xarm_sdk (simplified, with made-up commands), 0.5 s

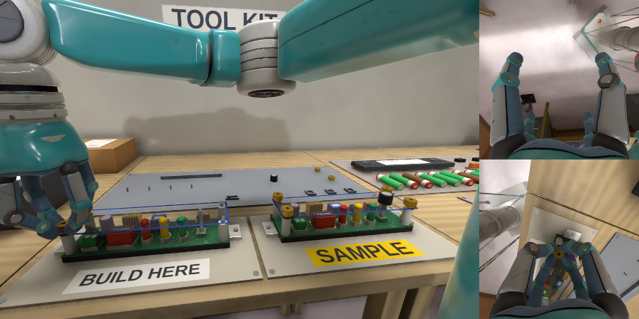R 450 -68 908, 0 0 -100, 45 -89 0, 12, tips 0 -13 123, 12 0 122, 0 12 122, -13 0 122. L 311 399 1147, 0 0 -100, 0 -100 0, 126, tips 0 73 123, 73 0 123, 0 -73 123, -73 0 123. Base. Head -46 17. Camera 142 -67 1057, 67 -69 -29, -72 -70 0
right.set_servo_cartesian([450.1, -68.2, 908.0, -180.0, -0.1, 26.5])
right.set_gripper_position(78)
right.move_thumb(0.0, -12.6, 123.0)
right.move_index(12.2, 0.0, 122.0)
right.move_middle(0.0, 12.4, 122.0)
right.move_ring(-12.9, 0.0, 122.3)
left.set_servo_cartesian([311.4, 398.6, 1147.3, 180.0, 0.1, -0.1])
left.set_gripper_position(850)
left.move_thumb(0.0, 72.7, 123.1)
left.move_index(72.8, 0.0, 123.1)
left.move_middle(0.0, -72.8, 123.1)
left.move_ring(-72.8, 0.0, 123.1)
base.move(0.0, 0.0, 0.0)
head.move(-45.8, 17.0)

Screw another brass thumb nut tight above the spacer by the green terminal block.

right.set_servo_cartesian([450.3, -69.5, 911.7, -180.4, -0.3, 45.9])
right.set_gripper_position(141)
right.move_thumb(0.0, -17.0, 122.3)
right.move_index(16.0, 0.0, 122.2)
right.move_middle(0.0, 16.6, 122.1)
right.move_ring(-17.0, 0.0, 122.5)
left.set_servo_cartesian([311.3, 398.5, 1147.3, 180.0, 0.1, -0.1])
